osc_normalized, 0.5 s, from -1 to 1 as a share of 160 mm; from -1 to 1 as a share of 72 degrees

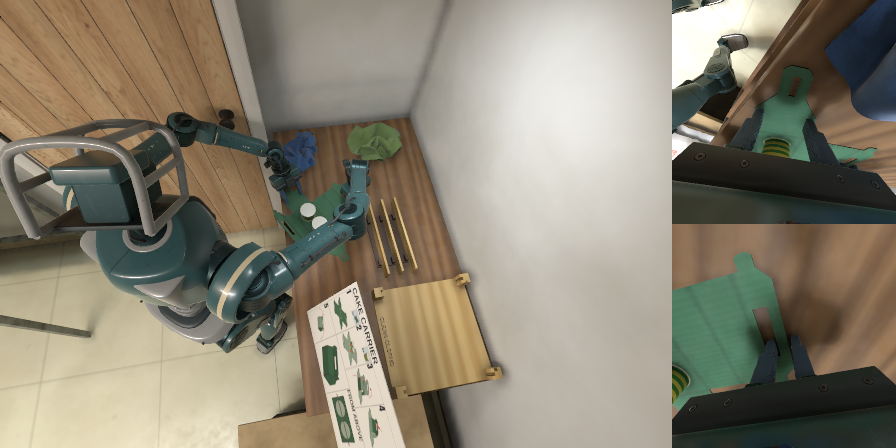R 586 -236 12, 0 0 -100, 94 -35 0, 21. L 465 -30 17, -17 -40 -90, 93 -38 0, 56. Base. Camera -24 -460 1179, 37 18 -91, 51 -86 4

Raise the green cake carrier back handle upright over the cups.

[0.002, 0.001, -0.009, -0.002, 0.003, 0.000, 1.00, 0.000, 0.000, 0.000, 0.000, 0.000, 0.000, -0.01, 0.000, 0.000, 0.000]
